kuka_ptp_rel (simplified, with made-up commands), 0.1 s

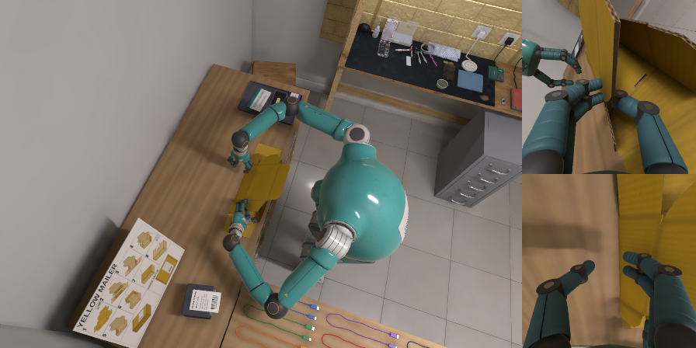R joints 105 42 -69 84 87 -92 -114, 547 -53 69, 0 1 -100, -100 1 0, 40, tips 0 -29 146, 12 28 147, -12 28 147. L joints 41 63 -23 109 120 -54 -35, 451 117 58, 5 -92 -40, -53 32 -79, 0, tips 0 1 143, 12 -15 144, -12 -13 145. Torso joints 404. Base. Camera 244 689 1510, 12 -45 -88, -94 -33 4

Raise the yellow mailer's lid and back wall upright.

R: PTP_REL {A1 -0.01, A2 0.05, A3 0.01, A4 0.06, A5 0.00, A6 0.01, A7 0.02}
R: GRIP(40.1)
L: PTP_REL {A1 0.01, A2 0.01, A3 -0.02, A4 0.05, A5 -0.03, A6 0.03, A7 0.05}
